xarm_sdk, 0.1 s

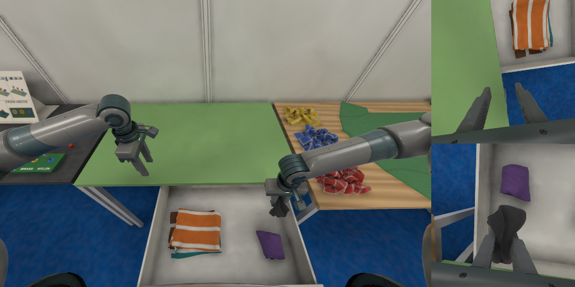R 390 -255 812, 0 -11 -99, 5 99 -10, 27. L 476 264 953, 1 0 -100, -100 -2 -1, 51. Base. Head 0 48. Camera 134 0 1467, 67 0 -75, 0 -100 0
right.set_servo_cartesian([390.4, -255.3, 812.2, -174.0, 0.3, 177.2])
right.set_gripper_position(182)
left.set_servo_cartesian([475.6, 263.6, 953.0, -179.6, 0.1, -89.1])
left.set_gripper_position(338)
base.move(0.0, 0.0, 0.0)
head.move(0.1, 48.0)

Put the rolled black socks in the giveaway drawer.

right.set_servo_cartesian([389.2, -257.0, 766.4, -172.5, 0.3, 179.7])
right.set_gripper_position(174)
left.set_servo_cartesian([475.6, 263.4, 953.1, -179.6, 0.0, -89.1])
base.move(-0.1, 0.0, 0.0)
